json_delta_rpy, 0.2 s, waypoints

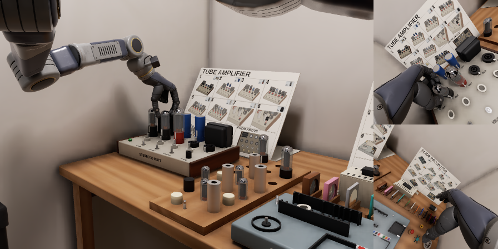R 481 -312 332, 0 0 -100, 100 0 0, 96, tips 15 -12 123, 21 106 124, 4 106 125, -13 107 122, -28 104 102. L 606 456 136, 1 0 -100, -99 17 -1, 35, tips 15 -21 124, 24 -72 125, 6 -71 125, -10 -42 59, -22 -41 54. Base. Camera -147 -355 342, 71 67 -22, 69 -73 0

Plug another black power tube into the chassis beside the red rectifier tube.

{"right": {"position": {"x": -0.2, "y": -0.1, "z": 0.1}, "rotation": {"roll": 0.1, "pitch": 0.0, "yaw": 0.0}}, "left": {"position": {"x": -0.4, "y": 0.2, "z": 0.2}, "rotation": {"roll": 0.0, "pitch": 0.1, "yaw": 0.0}, "thumb": {"thumb_x": -0.6, "thumb_y": 0.0, "thumb_z": -0.2}, "index": {"index_x": 0.0, "index_y": -0.6, "index_z": 0.0}, "middle": {"middle_x": 0.2, "middle_y": -0.7, "middle_z": 0.0}, "ring": {"ring_x": 0.0, "ring_y": 1.1, "ring_z": 4.1}, "little": {"little_x": 1.1, "little_y": 0.6, "little_z": 3.2}}, "base": {"forward": -0.1, "left": 0.0, "turn_left": 0.0}}
